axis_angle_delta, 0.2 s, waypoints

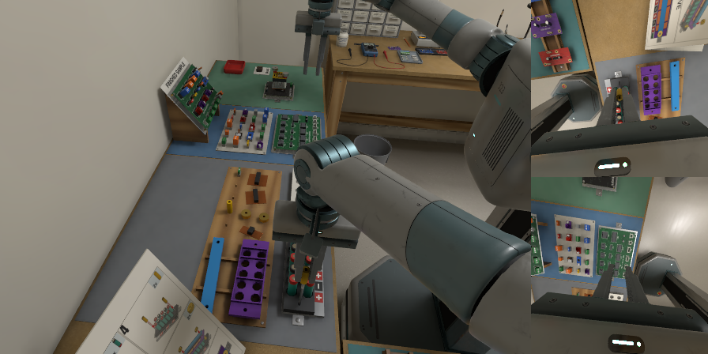R 557 -317 234, 1 1 -100, -100 -7 -1, 28. L 509 355 138, 0 0 -100, 100 7 0, 14. Base. Camera 539 695 669, 11 -74 -67, -98 -17 3

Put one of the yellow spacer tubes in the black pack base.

right position: 0.0 0.0 0.0
left position: 0.0 0.0 -0.5; rotation: -0.04 -0.98 -0.19 0.1; gripper: 0.0
base: 0.0 0.0 0.0
